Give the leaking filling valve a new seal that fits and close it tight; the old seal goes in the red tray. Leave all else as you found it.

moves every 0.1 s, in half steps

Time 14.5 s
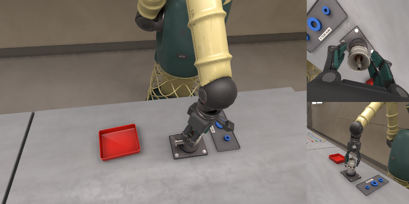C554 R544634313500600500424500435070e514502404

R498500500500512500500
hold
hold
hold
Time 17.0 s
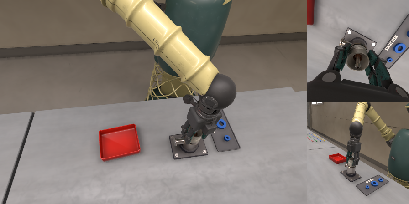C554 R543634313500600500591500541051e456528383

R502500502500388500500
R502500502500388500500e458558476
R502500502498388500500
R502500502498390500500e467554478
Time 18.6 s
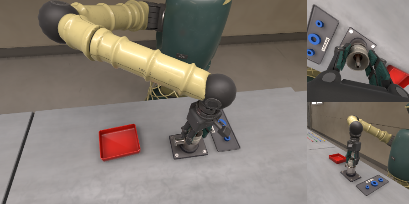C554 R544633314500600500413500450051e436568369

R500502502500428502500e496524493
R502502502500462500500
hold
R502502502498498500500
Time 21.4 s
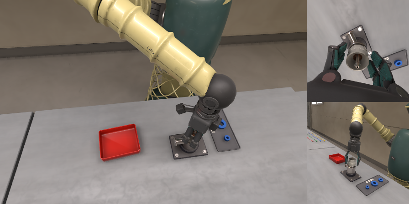C554 R544633314501600500564499577069e450536380

R500500500500610500500
R500498500500612500500e548446527
R502496502500610500500
R502498500502610500500e555448528
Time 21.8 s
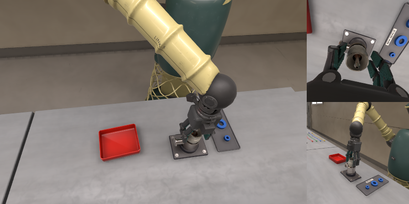C554 R544634314500600500600500504069e461524386

R500498500502610498500
R500500500500610498500e563452530
R500500500500610500500
R500500500502610500500e577456529
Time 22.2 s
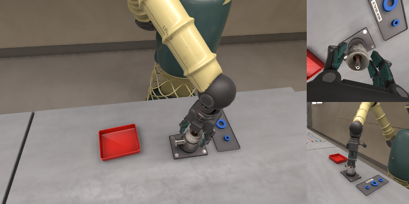C554 R543634313500600500571500429069e475513392

R502498500502610500500e580460531
R500498502500610500500e582464531
R500500502500610500500
R500500500500610500500e590474531
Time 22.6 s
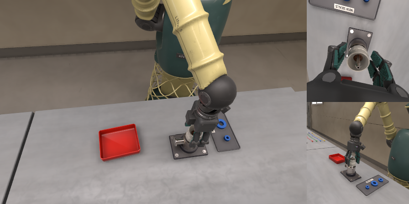C554 R543634313500600500495500400069e493505398

R500500500502610500500
R500498500500600500500e585486528
R500498500500586500500
R500500502500552500500
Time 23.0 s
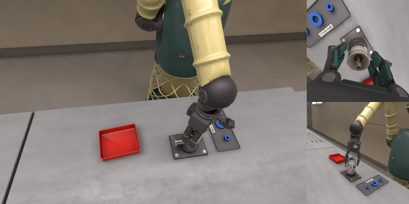C554 R543634313500600500429500430069e511502404

hold
hold
hold
R500500500500500500460
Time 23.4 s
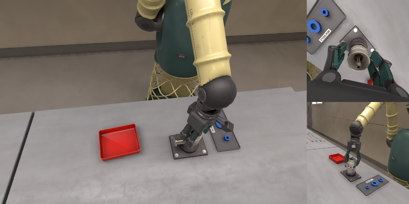C554 R543634313500600500423500436069e513502405

R500500500500500500460
R500500500500500500460
R502500502500500500490
R502500502500496500490
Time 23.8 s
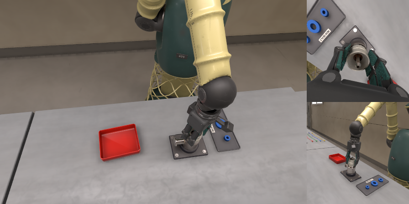C554 R543634313500600500423500436052e514502405

R502500502500468500490
R500500500500436500500e441506481
R500500500500410500500
R500500500500396500500e406518470
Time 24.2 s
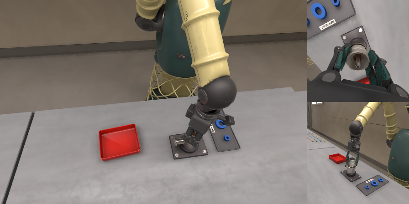C554 R543633313500600500455500411052e503503402

R500500500500390500500
R502500500498388500500e404530468
R502500500498388500500
R502498500500390498500e410538469
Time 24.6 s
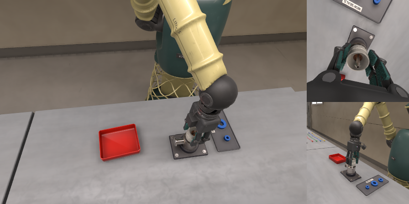C554 R543633313499600500536501407052e484509395

R502498500500390498500e412542467
R502498500500390498500
R502498500500390498500e422550469
R502498500500392498500e425556470
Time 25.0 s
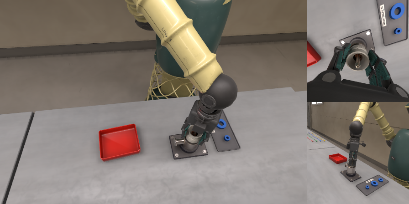C554 R543633313499600500593501463052e468518389

R502498500500390498500
R502498500500390500500e439556471
R502498500500390500500
R502498500500392500500e450556475
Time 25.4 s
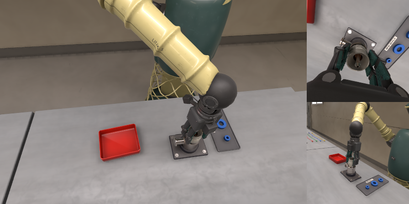C554 R543633313500600500590500543052e455530383

R502498500500390500500
R502498500498388500500e461554477
R502498500498390500500
R502498502498390500500e469550480
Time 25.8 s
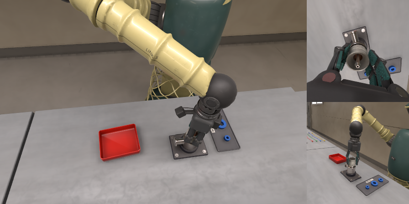C554 R543633313500600500530500596052e446541378

R502498502498390500500
R502498502498390500500e474548483
R502498502498390500500
R502498502498390500500e479546486
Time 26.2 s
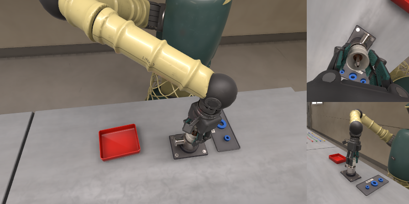C554 R544633314500600501450499587052e441551374

R502498502498390500500e481548486
R502498502498394500500
R502498502500396500500e485542487
R502498502500394500500
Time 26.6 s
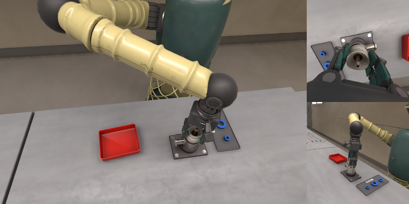C554 R544633314499600500403499524052e438561371

R502498500500394500500e488536490
R502498502500394500500e490538490
R500496500500402500500
R500496500500412500500e494530491
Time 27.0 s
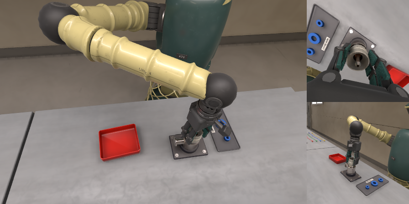C554 R544632313500600500414500449052e436568369

R502496502500438500500
R500496502500472500500
R500494500
hold
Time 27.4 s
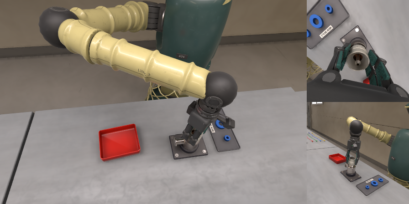C554 R544631314500600500431500428052e435570369

R502498500
hold
hold
hold
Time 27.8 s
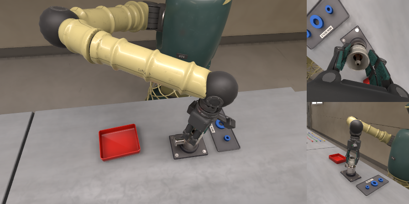C554 R544631314500600500431500428052e435570369

R500480502
R500458502
R500440502e505476507
R500434500e505476507
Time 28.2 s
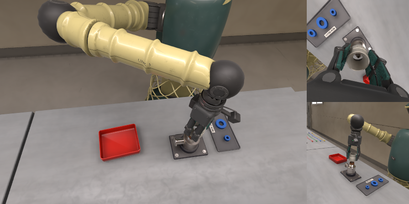C554 R544622314501600500431500428052e436567370

R500442498e507476507
R500456500e507480505
R502476500
hold
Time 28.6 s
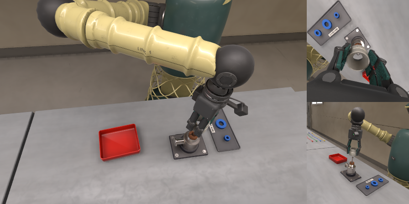C554 R544614314500600500431500428052e437562371

R500500500
hold
R497500505500502500500
R487502517500516500500
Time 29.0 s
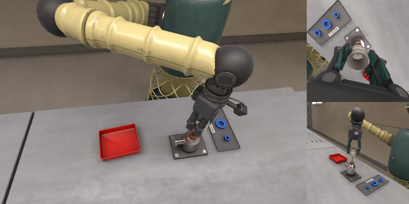C554 R543614314500600500429500429052e436562371

R473502536500534500500
R457502560500558500500e450478545
R442504579500576500500e435476560
R434512589502586500500e427474572
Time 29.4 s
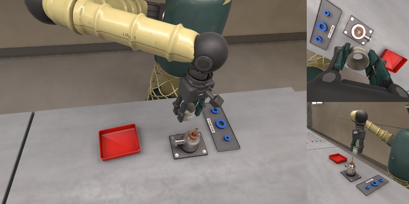C554 R533615328500600499405500468052e426558381

R433522591502590498500e429478575
R440546579502584500500e438488566
R453570562504574499500e454502546
R473596538504558499500e473520516
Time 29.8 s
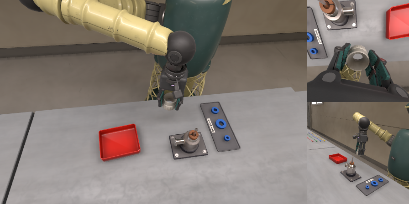C554 R521627343500600500404500527052e413555395

R489608516502540500500e488532490
R497602505500526500500e498534480
R500586502500518500500e500532480
R500564502500512500500
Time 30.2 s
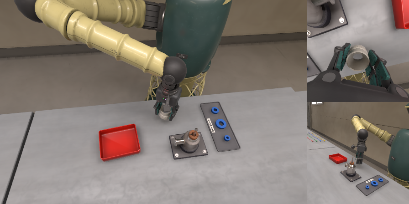C554 R520648345500600501411500545052e412562392

R500548502500506500500
R502536500
R502530500498502500500
R500518500
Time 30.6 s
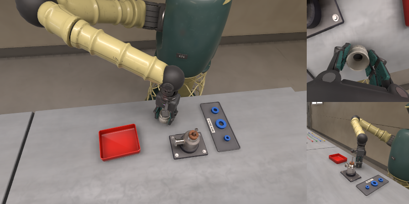C554 R521656345500600500412500547052e412565389

hold
hold
R500504500500500500517
hold
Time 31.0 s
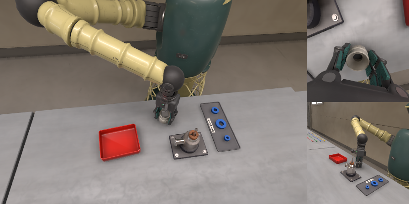C554 R521656345500600500412500547060e412565389

hold
hold
R500486500e496502503
R500464500500502500500e498492509
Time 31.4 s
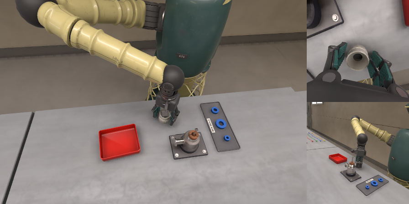C554 R520654345500600500412500547069e412566389

R500434500500510500500e498470519
R502404500500522500500e502450528
R502386500502536500500e505436536
R504378499502550500500e509432537
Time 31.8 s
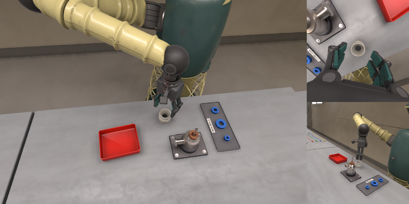C554 R521633345500600500423500564069e412556395

R511384485500560500491e522430528
R526398466500568500500e543432510
R545426442502572500500e566438485
R563458418502570500500e586450460
